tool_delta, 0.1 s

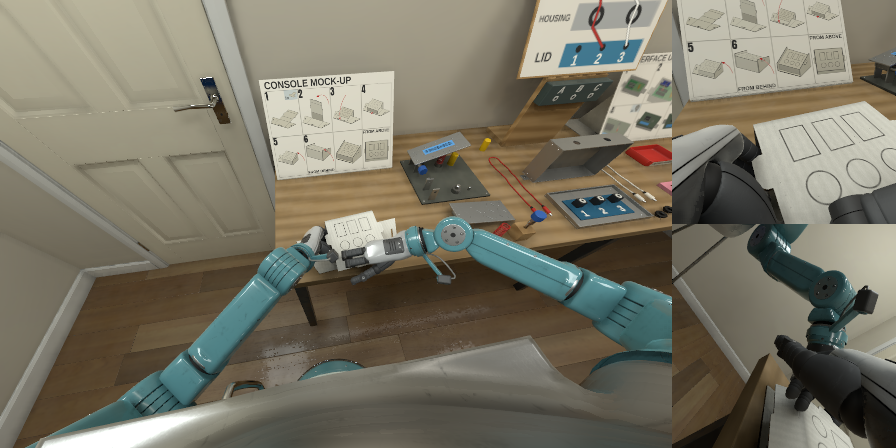R 66 518 255, -37 91 20, -92 -34 -17, 0, tips 64 96 80, 23 81 105, 5 83 111. L 0 537 308, 60 79 15, 27 -2 -96, 16, tips 17 -23 124, 16 -65 124, 6 -43 74. Base. Head -10 54. Camera 1373, 0 81 59, 100 0 0

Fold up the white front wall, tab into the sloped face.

R499500501500500500500t500500500i500500500m500501500 L499499502500500500514t497506501i496485502m500500500 B500500500
